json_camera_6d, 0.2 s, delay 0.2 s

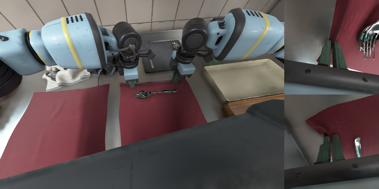R 155 -70 489, -1 53 85, 15 84 -53, 7. L -44 -48 475, 0 54 84, 15 83 -54, 7. Base. Head -14 57. Camera 387, 0 -54 -84
{"right": {"position": [0.155, -0.070, 0.489], "rotation": [0.988, -0.123, 0.090, 0.152, 0.836, -0.526], "gripper": 0.007}, "left": {"position": [-0.044, -0.048, 0.475], "rotation": [0.988, -0.130, 0.079, 0.152, 0.830, -0.537], "gripper": 0.007}, "base": [0.000, 0.000, 0.000], "head": [-0.248, 0.999]}

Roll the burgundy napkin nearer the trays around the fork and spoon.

{"right": {"position": [0.156, -0.064, 0.488], "rotation": [0.988, -0.123, 0.090, 0.152, 0.836, -0.528], "gripper": 0.002}, "left": {"position": [-0.044, -0.044, 0.474], "rotation": [0.988, -0.130, 0.079, 0.152, 0.830, -0.536], "gripper": 0.002}, "base": [0.000, 0.000, 0.000], "head": [-0.248, 0.999]}
